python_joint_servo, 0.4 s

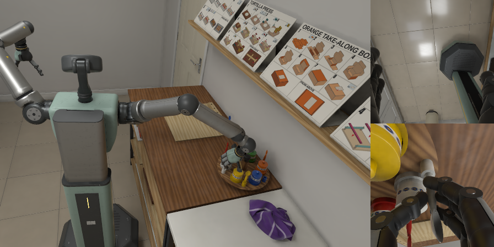R joints 43 141 -119 73 -12 73 -39, -101 -742 113, 39 16 -91, -16 98 11, 7, tips 0 -14 145, 23 -2 145, 0 11 147, -23 3 145. L joints -18 147 21 87 -84 53 -159, 490 413 319, 0 0 -100, 0 -100 0, 126, tips 0 76 145, 23 -74 147, 0 -74 147, -23 -74 147. Torso joints 683. Base. Camera -1092 -252 1104, 80 -18 -58, -14 -98 12
right.servo_j([0.742, 2.467, -2.075, 1.274, -0.214, 1.272, -0.688])
right.gripper.move(0.007)
right.move_thumb(0.000, -0.014, 0.145)
right.move_index(0.023, -0.002, 0.145)
right.move_middle(0.000, 0.011, 0.147)
right.move_ring(-0.023, 0.003, 0.145)
left.servo_j([-0.318, 2.566, 0.369, 1.521, -1.461, 0.931, -2.774])
left.gripper.move(0.126)
left.move_thumb(0.000, 0.076, 0.145)
left.move_index(0.023, -0.074, 0.147)
left.move_middle(0.000, -0.074, 0.147)
left.move_ring(-0.023, -0.074, 0.147)
torso.move(0.683)
base.move(0.000, 0.000, 0.000)

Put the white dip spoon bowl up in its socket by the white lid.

right.servo_j([0.755, 2.459, -2.085, 1.274, -0.212, 1.258, -0.690])
right.gripper.move(0.000)
right.move_thumb(0.000, -0.008, 0.142)
right.move_middle(0.000, 0.002, 0.143)
